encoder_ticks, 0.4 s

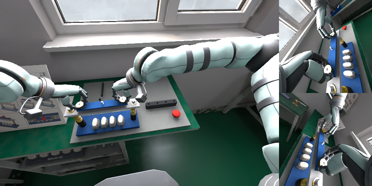R joints 100 54 -80 120 94 -59 50, 420 3 203, 0 -1 -100, 48 88 -1, 18, tips 13 24 104, 20 54 105, 6 57 105. L joints 74 83 -58 132 101 -63 39, 419 168 203, -1 1 -100, -66 75 1, 20, tips 14 -24 104, 20 -57 105, 5 -57 105. Torso joints 229. Base. Head -9 41. Camera 149 -13 549, 64 -12 -76, -16 -99 2
3183,2659,1141,3419,3118,1380,2614,18,13,24,104,20,54,105,6,57,105,2890,2997,1389,3550,3197,1331,2489,20,14,-24,104,20,-57,105,5,-57,105,229,0,0,2048,1943,2514

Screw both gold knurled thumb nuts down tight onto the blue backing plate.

3345,2544,1019,3460,3068,1057,3473,3,14,36,101,19,50,104,5,49,103,2865,2891,1439,3333,3657,1131,1780,5,13,-33,101,19,-50,104,5,-51,103,228,0,0,2048,1943,2514
